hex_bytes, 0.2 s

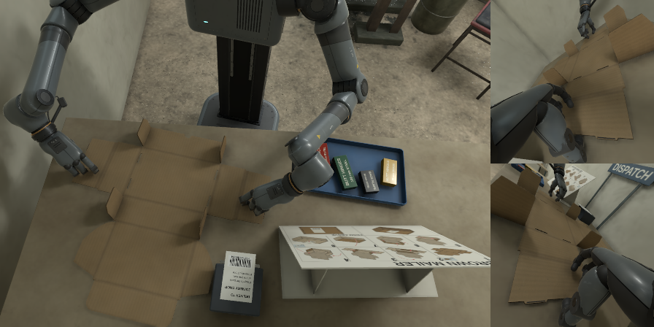R -438 913 414, 9 99 -8, 72 -12 -69, 34, tips 17 11 112, 27 81 113, 6 44 75, -13 41 67. L 83 912 305, -12 99 -4, 93 12 34, 36, tips 17 -10 112, 27 -81 113, 6 -44 75, -13 -40 67. Base. Camera 921, 4 90 43, 100 -5 0

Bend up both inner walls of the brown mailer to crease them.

822837805800800800A388008008008008008008008008008008008008297C9806800800800A10800800800800800800800800800800800800800800800
